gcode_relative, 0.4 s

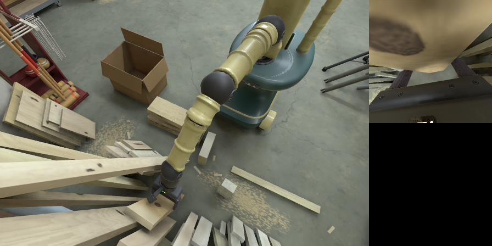R 758 -51 262, 36 1 -93, 5 -100 1, 94. Camera 812 80 1112, -43 -26 -87, -53 85 0

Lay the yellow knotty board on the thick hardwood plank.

G91 G1 X-23.6 Y26.2 Z35.9 A-0.5 B1.2 C-3.1 S83.8
